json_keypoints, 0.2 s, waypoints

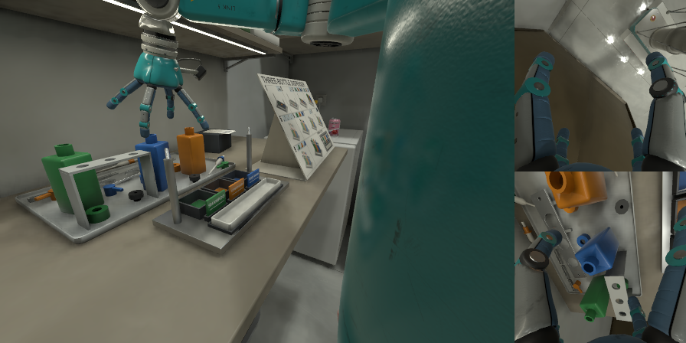R 532 -364 163, 27 -1 -96, -51 85 -15, 116, tips 0 -64 124, 96 0 109, 0 65 124, -95 0 109. L 358 397 277, 0 0 -100, 0 -100 0, 126, tips 0 73 123, 73 0 123, 0 -73 123, -73 0 123. Base. Head -60 20. Camera 124 -80 218, 47 -81 -35, -86 -51 0
{"right": {"points": [498.9, -363.1, 277.9, 566.1, -421.8, 172.8, 497.5, -306.6, 152.2], "thumb": [0.0, -64.1, 124.0], "index": [95.9, 0.0, 108.5], "middle": [0.0, 65.0, 123.7], "ring": [-95.4, 0.0, 109.1]}, "left": {"points": [358.5, 397.5, 397.2, 358.3, 324.4, 277.2, 358.3, 470.5, 277.2], "thumb": [0.0, 72.7, 123.1], "index": [72.8, 0.0, 123.1], "middle": [0.0, -72.8, 123.1], "ring": [-72.8, 0.0, 123.1]}, "base": [0.0, 0.0, 0.000], "head": [-1.039, 0.357]}

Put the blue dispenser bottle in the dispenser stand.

{"right": {"points": [498.3, -373.6, 271.1, 570.9, -416.6, 166.5, 521.0, -307.1, 156.6], "thumb": [0.0, -56.1, 123.0], "index": [96.2, 0.0, 108.3], "middle": [0.0, 55.0, 122.7], "ring": [-96.1, 0.0, 108.5]}, "left": {"points": [358.4, 397.3, 397.3, 358.3, 324.2, 277.3, 358.3, 470.3, 277.2]}}
